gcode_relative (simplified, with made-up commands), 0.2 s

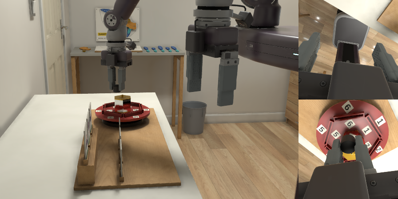R 388 -481 150, 1 2 -100, 69 -72 -1, 25. L 403 89 274, 0 0 -100, 0 -100 0, 94. Base. Camera 771 620 444, -40 -87 -28, -91 42 1

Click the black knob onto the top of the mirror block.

T1 G91 G1 X-23.1 Y-23.5 Z-7.7 A-0.2 B-0.1 C8.9 S0.4
T2 G91 G1 X-0.1 Y-0.5 Z0.1
